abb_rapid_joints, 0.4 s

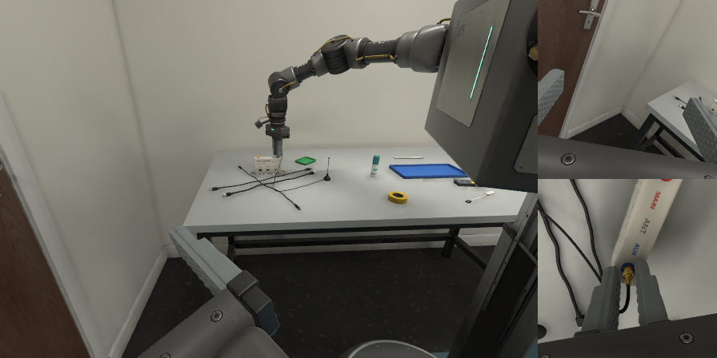R joints 94 37 -128 60 -60 19 -118, 608 -464 894, 0 -1 -100, 82 -57 0, 15. L joints -24 41 57 120 -56 19 -109, 413 483 1110, 86 -50 -7, -48 -85 19, 110. Torso joints 787. Camera 282 544 1232, 31 -86 -40, -94 -34 -1
T_ROB_R: MoveAbsJ [93.9,37.0,-127.9,59.7,-60.0,19.5,-118.2], vmax, fine, tool0;
T_ROB_R: g_MoveTo 15.5;
T_ROB_L: MoveAbsJ [-23.9,41.0,56.7,120.3,-56.5,19.0,-109.2], vmax, fine, tool0;
T_ROB_L: g_MoveTo 110.0;
Set_torso [787.0];

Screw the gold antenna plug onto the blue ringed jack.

T_ROB_R: MoveAbsJ [93.8,37.1,-127.9,59.8,-60.0,19.4,-118.2], vmax, fine, tool0;
T_ROB_R: g_MoveTo 0.0;
